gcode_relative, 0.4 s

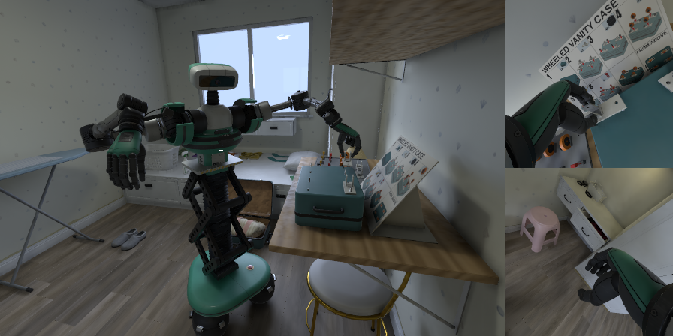R 423 -490 1116, 1 1 -100, 82 -57 0, 42, tips 15 18 125, 21 75 125, 4 76 125, -12 76 122, -28 78 109. L 588 305 1063, 0 1 -100, -83 -56 0, 20, tips 14 -29 124, 24 -64 125, 7 -64 126, -10 -43 56, -22 -42 51. Base. Camera 1100 -640 1336, -74 60 -30, 64 77 -4

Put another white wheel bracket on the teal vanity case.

T1 G91 G1 X0.0 Y0.0 Z0.0 A0.0 B0.0 C0.0 S42.1
T2 G91 G1 X-6.2 Y-3.4 Z-7.0 A-0.2 B-0.5 C0.0 S5.2
